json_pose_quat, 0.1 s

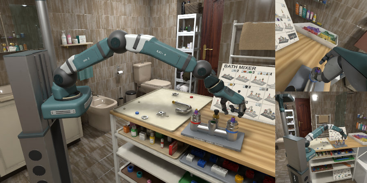R 798 -248 1014, 24 24 -94, 71 -71 0, 21, tips 15 22 124, 15 72 125, 6 44 74. Base. Camera 358 -923 1359, 6 95 -31, 100 -8 -4
{"arm": {"position": [0.798, -0.248, 1.014], "rotation": [0.064, -0.910, -0.378, -0.160], "gripper": 0.021, "thumb": [0.015, 0.022, 0.124], "index": [0.015, 0.072, 0.125], "middle": [0.006, 0.044, 0.074]}, "base": [0.000, 0.000, 0.000]}

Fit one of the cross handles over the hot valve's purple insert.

{"arm": {"position": [0.793, -0.207, 1.033], "rotation": [0.052, -0.890, -0.432, -0.138], "thumb": [0.016, 0.021, 0.124], "index": [0.015, 0.072, 0.126]}}
